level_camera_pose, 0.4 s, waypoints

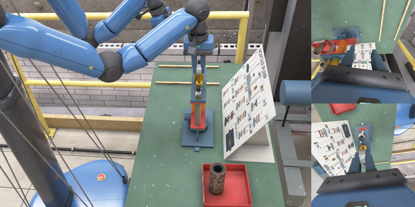R 99 688 899, 3 100 1, -99 3 13, 17. L 3 708 1125, 29 95 -10, 41 -3 91, 50. Base. Camera 1048, -5 68 73, 100 8 0
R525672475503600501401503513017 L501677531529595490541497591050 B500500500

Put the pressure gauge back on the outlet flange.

R525679475500600500401500513008
